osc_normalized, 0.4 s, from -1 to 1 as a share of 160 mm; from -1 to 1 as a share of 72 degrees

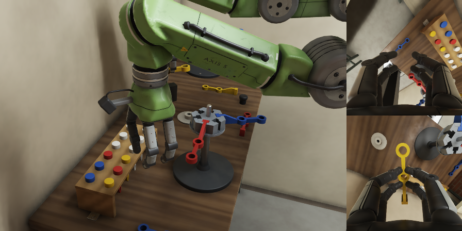R 554 -40 246, -12 2 -99, -47 88 7, 2, tips 18 -10 146, 18 8 146, -18 8 146, -18 -10 146. L 463 316 237, 0 0 -100, 71 -71 0, 30, tips 18 23 146, 18 -23 147, -18 -23 147, -18 23 147. Base. Camera 273 814 647, 24 -82 -52, -95 -30 3

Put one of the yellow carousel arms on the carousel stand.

[-0.355, 0.410, 0.043, 0.014, 0.037, -0.338, 1.00, 0.000, 0.000, 0.000, 0.000, 0.000, 0.000, 0.000, 0.000, 0.000, 0.000, 0.000, 0.000, 0.000, 0.002, 0.000, 0.000, 0.000, 0.000, 0.53, 0.000, 0.000, 0.000, 0.000, 0.000, 0.000, 0.000, 0.000, 0.000, 0.000, 0.000, 0.000, 0.000, 0.000, 0.000]
